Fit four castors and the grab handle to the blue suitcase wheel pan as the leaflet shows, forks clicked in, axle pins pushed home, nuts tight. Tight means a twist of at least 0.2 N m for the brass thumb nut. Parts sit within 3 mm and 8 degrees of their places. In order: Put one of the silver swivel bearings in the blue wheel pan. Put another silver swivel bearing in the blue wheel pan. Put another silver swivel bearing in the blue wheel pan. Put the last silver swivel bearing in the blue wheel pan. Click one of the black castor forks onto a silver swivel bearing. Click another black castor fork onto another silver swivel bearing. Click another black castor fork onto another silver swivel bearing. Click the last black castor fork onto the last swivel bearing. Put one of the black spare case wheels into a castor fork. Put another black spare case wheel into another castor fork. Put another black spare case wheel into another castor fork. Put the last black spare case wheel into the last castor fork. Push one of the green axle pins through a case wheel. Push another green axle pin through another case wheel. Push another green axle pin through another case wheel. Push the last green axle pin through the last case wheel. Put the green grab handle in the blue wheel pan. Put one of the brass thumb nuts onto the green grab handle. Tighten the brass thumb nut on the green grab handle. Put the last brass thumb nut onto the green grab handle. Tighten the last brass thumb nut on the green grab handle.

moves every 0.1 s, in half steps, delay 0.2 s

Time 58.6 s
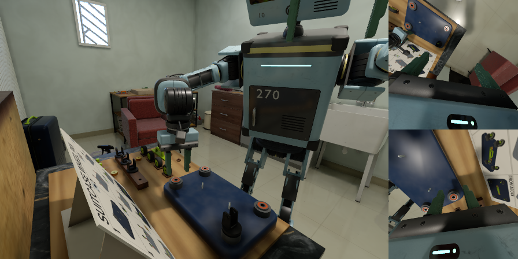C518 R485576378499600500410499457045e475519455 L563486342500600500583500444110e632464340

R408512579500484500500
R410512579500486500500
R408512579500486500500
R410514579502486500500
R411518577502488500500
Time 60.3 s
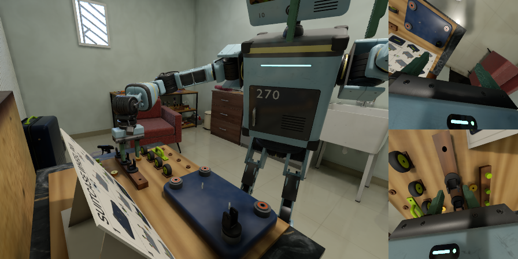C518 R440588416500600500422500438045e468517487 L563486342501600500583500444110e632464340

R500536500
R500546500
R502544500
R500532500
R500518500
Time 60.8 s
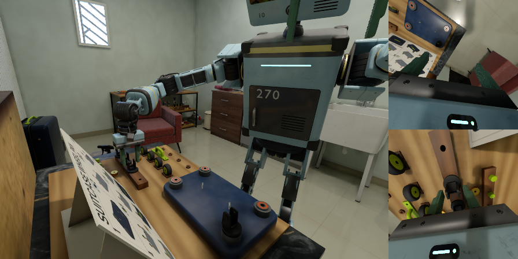C518 R440597417500600501421501438045e469521485 L563486342501600500583500444110e632464340

R500508500
hold
R500500500
R500500500500500500460
R500500500500500500460
R500500500500500500460
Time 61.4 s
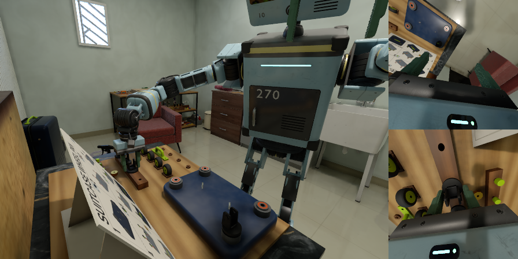C518 R440600416500600500422500438045e470522484 L563486342501600500583500444110e632464340

R500500500500500500468
hold
hold
R500480500
R502456498
R517436485
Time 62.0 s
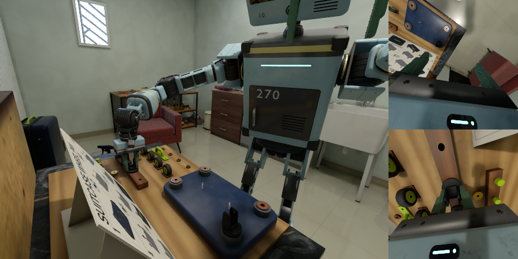C518 R440600417500600500422500438031e469521485 L563486342501600500583500444110e632464340

R536426469
R559428452
R578440440e498484468
R591452435e499490458
R598462437e502496452
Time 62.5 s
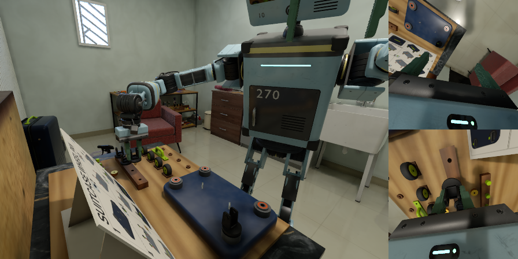C518 R450582409500600500422500438031e468516482 L563486342501600500583500444110e632464340

R604472438
R606472438
R608482442
R608486444
R610490446
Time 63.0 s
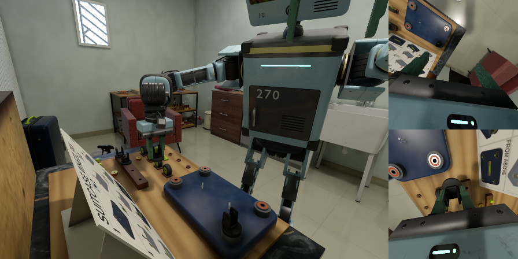C518 R480573390500600500421500438031e470517467 L563486342501600500583500444110e632464340

R610494448
R612498447
R613502449
R613506451
R615508453
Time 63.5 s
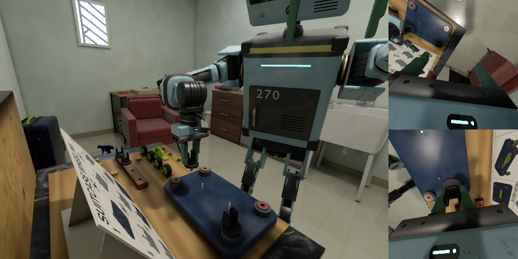C518 R507571377500600500422500438031e479520446 L563486342501600500583500444110e632464340

R613512455
R613518457
R611524458
R605528460
R580530472
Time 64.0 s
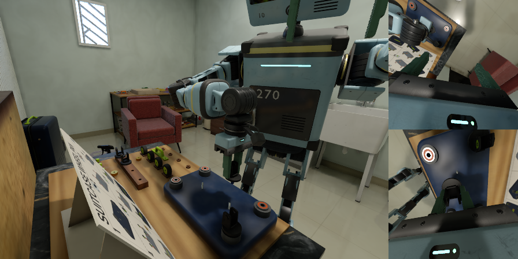C518 R538575365499600500422500438031e497524427 L563486342501600500583500444110e632464340

R549530482
R523526492
R506518498
R500508500
hold
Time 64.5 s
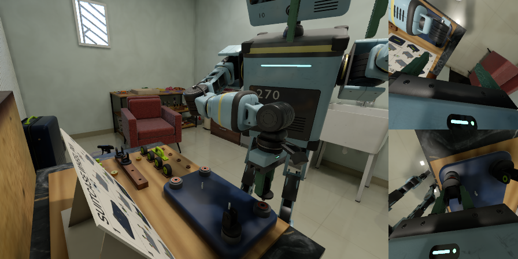C518 R554582359499600500422500438031e507527421 L563486342501600500583500444110e632464340

R500500500
hold
R500502500
R500508500
R500514500
R500514500
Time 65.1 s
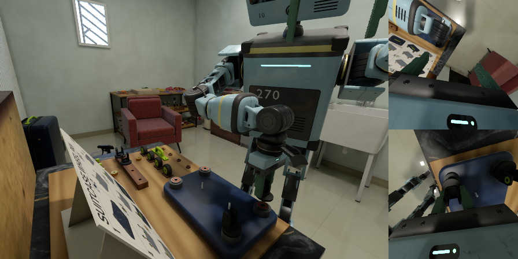C518 R554584359500600500422500438031e507528421 L563486342501600500583500444110e632464340

R500514500
R500520502
R500524502
R498526500
R500526500
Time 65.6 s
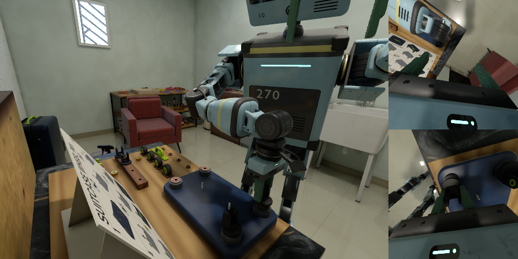C518 R554588359500600500422500438031e508530421 L563486342501600500583500444110e632464340

R500522500
R498526500
R498528500
R498530500
R498532500
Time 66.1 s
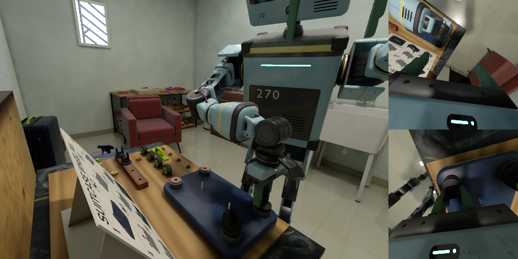C518 R554591359500600500422499438031e509531422 L563486342500600500583500444110e632464340

R498530500
R498522500
R498512500
R498504500
R500498500
hold
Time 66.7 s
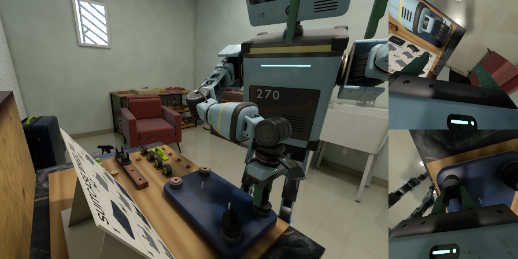C518 R554591359500600500422499438031e508531421 L563487342501600500583500445110e632465340

hold
hold
hold
R500498500500500500514
hold
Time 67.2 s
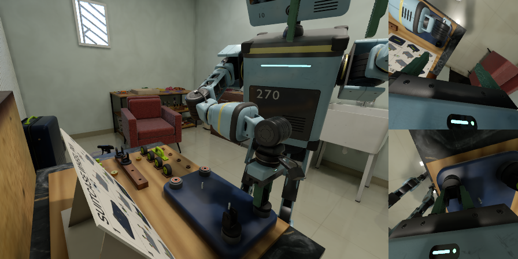C518 R554591359500600500422499438031e508531422 L563486342500600500583500444110e632464340

hold
hold
R500498500
R500478500
R498456500
R494440502
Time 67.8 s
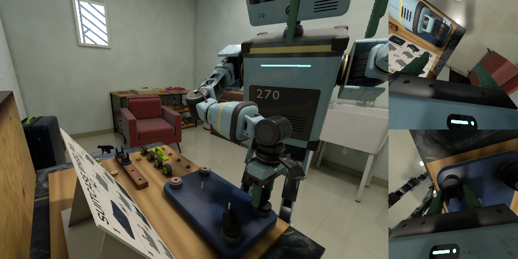C518 R554589359500600500422499438045e508530421 L563486342501600500583500444110e632464340

R487436509
R458446525
R429462541
R408478553
R398490558
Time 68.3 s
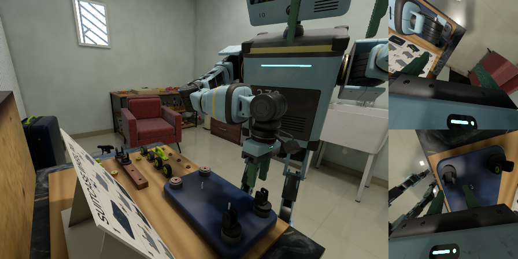C518 R545574364499600499422499438045e498523426 L563486342500600500583500445110e632464340

R396498560
R396502560
R396504560
R396504560
R396506560
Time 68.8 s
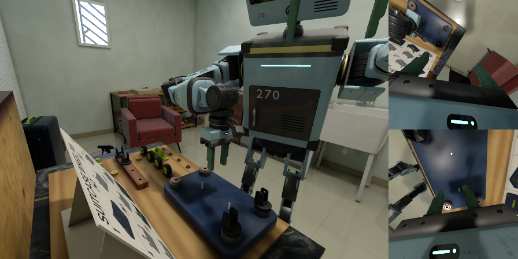C518 R514573382500600500422500438045e479521448 L563486342500600500583500444110e632464340

R396506560
R396508562
R398508560
R396510560
R396510560
